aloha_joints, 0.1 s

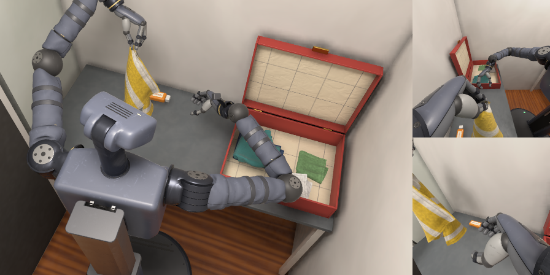R joints 49 65 -49 119 87 -42 52, 497 -132 282, -12 76 -64, 99 16 0, 47, tips 15 16 124, 21 77 125, 4 77 125, -12 78 121, -28 80 109. L joints 104 24 -66 54 131 -103 -14, 521 91 518, -50 -14 -85, -24 97 -1, 0, tips 16 -39 125, 22 -49 125, 2 -47 125, -13 -47 121, -28 -49 109. Torso joints 734. Base. Camera -425 -290 1484, 55 6 -83, 20 -98 7
[1.808, 0.418, -1.144, 0.951, 2.284, -1.806, -0.251, 0.00, 0.016, -0.039, 0.125, 0.022, -0.049, 0.125, 0.002, -0.047, 0.125, -0.013, -0.047, 0.121, -0.028, -0.049, 0.109, 0.856, 1.126, -0.849, 2.074, 1.519, -0.732, 0.902, 0.49, 0.015, 0.016, 0.124, 0.021, 0.077, 0.125, 0.004, 0.077, 0.125, -0.012, 0.078, 0.121, -0.028, 0.080, 0.109, 0.734, 0.000, 0.000, 0.000]

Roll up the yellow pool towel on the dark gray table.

[1.802, 0.386, -1.144, 0.933, 2.265, -1.852, -0.338, 0.00, 0.020, -0.073, 0.108, 0.018, -0.029, 0.116, 0.005, -0.038, 0.120, -0.013, -0.047, 0.121, -0.027, -0.050, 0.109, 0.855, 1.126, -0.849, 2.074, 1.520, -0.732, 0.902, 0.49, 0.015, 0.015, 0.124, 0.021, 0.077, 0.125, 0.004, 0.077, 0.125, -0.012, 0.078, 0.121, -0.028, 0.080, 0.109, 0.734, 0.000, 0.000, 0.000]
